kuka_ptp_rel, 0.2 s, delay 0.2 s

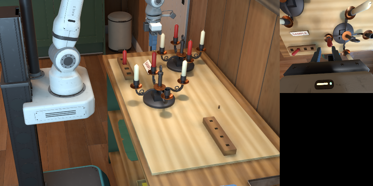R joints -11 8 118 -1 54 12, 469 78 236, 0 -1 -100, 0 -100 1, 36. Torso joints 489. Base. Camera -6 -1535 998, 22 83 -52, 97 -24 3

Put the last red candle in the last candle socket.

PTP_REL {A1 -6.99, A2 0.93, A3 0.80, A4 0.30, A5 -1.71, A6 6.83}
